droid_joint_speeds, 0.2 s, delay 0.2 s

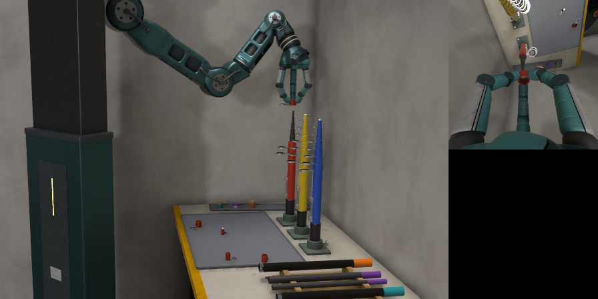R joints 33 49 91 -35 -111 -146, 483 -328 402, 0 0 -100, -3 100 0, 16, tips 0 -16 152, 15 9 152, -14 8 152. Torso joints 734. Base. Camera -1062 -1232 548, 79 59 -17, 61 -80 1

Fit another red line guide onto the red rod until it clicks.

[-0.01, -0.01, -0.05, 0.00, 0.04, 0.03, 0.99, 0.000, 0.000, 0.000, 0.000, 0.000, 0.000, 0.000, 0.000, 0.000, 0.000, 0.000, 0.000, 0.00]
